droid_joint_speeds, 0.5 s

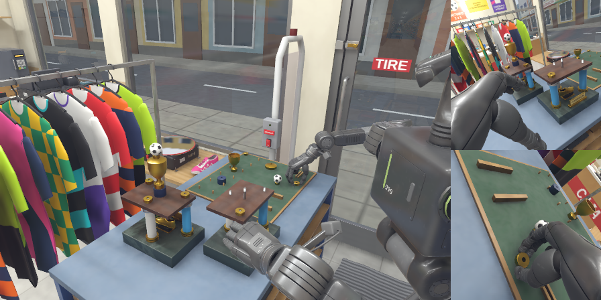R joints 105 135 -119 128 72 -45 -4, 205 -485 926, 0 0 -100, 100 0 0, 22, tips 15 26 125, 24 63 126, 6 63 126, -10 40 66, -22 39 60. L joints 53 51 -31 97 109 -67 -12, 473 173 1139, -10 -56 -82, -64 67 -38, 96, tips 15 12 123, 21 -106 124, 4 -106 125, -13 -107 122, -28 -104 102. Torso joints 354. Base. Camera 563 691 1606, -3 -91 -40, -100 3 0

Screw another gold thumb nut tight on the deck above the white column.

[-0.05, 0.00, 0.15, 0.05, 0.08, -0.08, 0.02, 0.96, 0.002, 0.033, -0.008, -0.002, -0.008, -0.004, 0.000, -0.020, -0.004, 0.000, 0.000, -0.009, 0.002, 0.000, -0.007, 0.00, 0.00, 0.00, 0.00, 0.00, 0.00, 0.00, 0.00, 0.000, 0.000, 0.000, 0.000, 0.000, 0.000, 0.000, 0.000, 0.000, 0.000, 0.000, 0.000, 0.000, 0.000, 0.000, 0.000, 0.000, 0.000, 0.000]
